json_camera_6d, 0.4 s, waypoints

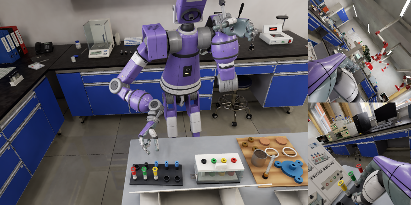R -9 222 931, 37 88 -29, -91 28 -29, 14, tips 15 26 125, 15 67 126, 6 43 74, -10 40 66. L 263 -246 668, -59 44 -68, -81 -26 53, 96, tips 15 12 123, 21 -106 124, 4 -106 125, -13 -107 122. Base. Camera 1670, -7 -81 -58
{"right": {"position": [-0.009, 0.222, 0.931], "rotation": [0.176, -0.376, -0.909, -0.913, 0.283, -0.294], "gripper": 0.014, "thumb": [0.015, 0.026, 0.125], "index": [0.015, 0.067, 0.126], "middle": [0.006, 0.043, 0.074], "ring": [-0.010, 0.040, 0.066]}, "left": {"position": [0.263, -0.246, 0.668], "rotation": [-0.054, -0.859, -0.509, -0.808, -0.262, 0.528], "gripper": 0.096, "thumb": [0.015, 0.012, 0.123], "index": [0.021, -0.106, 0.124], "middle": [0.004, -0.106, 0.125], "ring": [-0.013, -0.107, 0.122]}, "base": [0.000, 0.000, 0.000]}

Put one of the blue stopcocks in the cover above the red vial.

{"right": {"position": [0.003, 0.264, 0.935], "rotation": [0.176, -0.376, -0.909, -0.913, 0.283, -0.294], "gripper": 0.014, "thumb": [0.014, 0.026, 0.125], "index": [0.015, 0.067, 0.126], "middle": [0.006, 0.043, 0.074], "ring": [-0.010, 0.040, 0.066]}, "left": {"position": [0.263, -0.247, 0.668], "rotation": [-0.053, -0.859, -0.509, -0.808, -0.262, 0.528], "gripper": 0.096, "thumb": [0.015, 0.012, 0.123], "index": [0.021, -0.106, 0.124], "middle": [0.004, -0.106, 0.125], "ring": [-0.013, -0.107, 0.122]}, "base": [0.000, 0.000, 0.000]}
